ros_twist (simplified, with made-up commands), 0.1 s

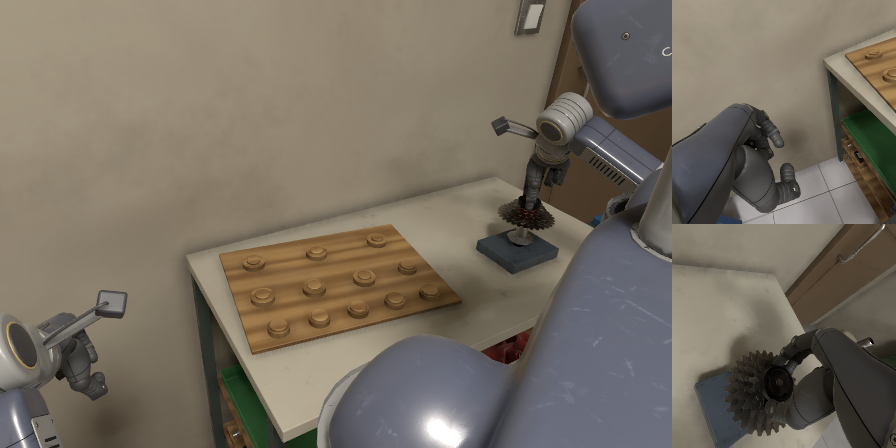R 390 -546 942, 0 0 -100, 43 -90 0, 42, tips 14 18 124, 25 74 125, 7 75 125, -10 43 56, -22 42 51. L 502 302 913, 6 -33 -94, -98 15 -11, 11, tips 17 -28 107, 18 -65 108, 6 -44 74, -10 -40 66, -21 -39 60. Base. Camera -21 383 1405, 63 -58 -51, -66 -75 4

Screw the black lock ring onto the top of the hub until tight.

right_twist: {linear: {x: 0.000, y: 0.000, z: 0.000}, angular: {x: 0.00, y: 0.00, z: 0.00}}
right_gripper: {position: 0.046}
right_thumb: {thumb_x: 0.000, thumb_y: 0.000, thumb_z: 0.000}
right_index: {index_x: 0.000, index_y: 0.000, index_z: 0.000}
right_middle: {middle_x: 0.000, middle_y: 0.000, middle_z: 0.000}
right_ring: {ring_x: 0.000, ring_y: 0.000, ring_z: 0.000}
right_little: {little_x: 0.000, little_y: 0.000, little_z: 0.000}
left_twist: {linear: {x: 0.000, y: 0.000, z: 0.000}, angular: {x: 0.00, y: 0.00, z: 0.00}}
left_gripper: {position: 0.011}
left_thumb: {thumb_x: 0.000, thumb_y: 0.000, thumb_z: 0.000}
left_index: {index_x: 0.000, index_y: 0.000, index_z: 0.000}
left_middle: {middle_x: 0.000, middle_y: 0.000, middle_z: 0.000}
left_ring: {ring_x: 0.000, ring_y: 0.000, ring_z: 0.000}
left_little: {little_x: 0.000, little_y: 0.000, little_z: 0.000}
cmd_vel: {linear: {x: 0.000, y: 0.000}, angular: {z: 0.00}}
